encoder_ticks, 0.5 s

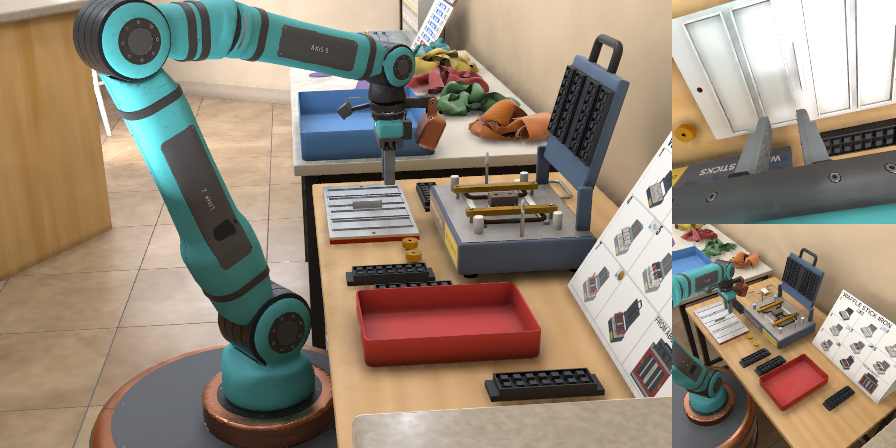R joints -60 -26 134 0 73 35, 217 274 90, -1 1 -100, -41 91 1, 28. Camera 764 -1367 639, -35 87 -35, 93 36 -3
1365,1748,3568,2053,2875,2451,28

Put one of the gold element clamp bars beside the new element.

1566,1826,3467,2048,2898,2251,28
